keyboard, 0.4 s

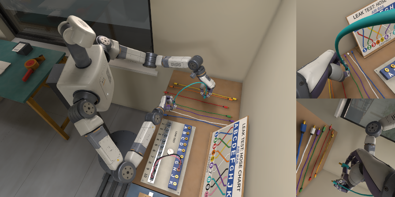R 90 1022 698, 91 30 29, -30 0 95, 1, tips 18 36 106, 19 57 108, 6 45 63, -10 43 55, -22 42 51. L 277 1006 730, -11 96 -25, -90 1 44, 2, tips 15 -35 124, 16 -58 125, 7 -45 63, -11 -42 56, -22 -42 51. Base. Camera 1203, -7 81 58, 100 8 0

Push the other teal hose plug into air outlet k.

R> a4 f14 w12 i1 e2 l1 x1 L> a2 r7 s8 k4 q4 j2 x2
